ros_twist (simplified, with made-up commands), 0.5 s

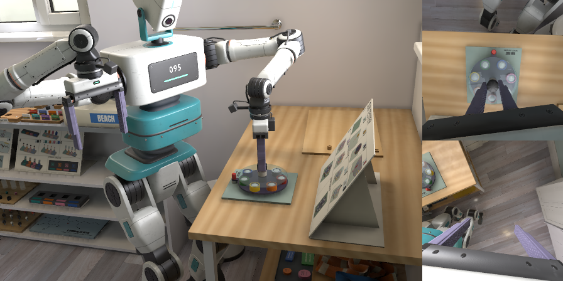R 262 -358 304, 0 0 -100, 0 -100 0, 128. L 416 104 85, 0 0 -100, -65 76 0, 33. Base. Camera 1286 -889 748, -68 61 -40, 69 72 -7

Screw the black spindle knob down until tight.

right_twist: {linear: {x: 0.000, y: 0.000, z: 0.000}, angular: {x: 0.00, y: 0.00, z: 0.00}}
right_gripper: {position: 0.128}
left_twist: {linear: {x: -0.001, y: 0.001, z: 0.000}, angular: {x: 0.00, y: 0.00, z: -1.10}}
left_gripper: {position: 0.023}
cmd_vel: {linear: {x: 0.000, y: 0.000}, angular: {z: 0.000}}
